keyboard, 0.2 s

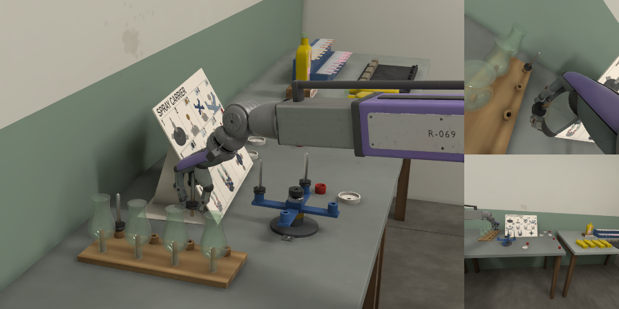R -73 620 1451, -1 100 1, -85 -1 52, 21, tips 15 27 122, 24 62 123, 6 63 123, -8 28 66, -17 31 57. Base. Camera 720, 1 33 94, 100 -2 0

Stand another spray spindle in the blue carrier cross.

> d46 r5 w6 q3 x15 ring 0 -1 -1
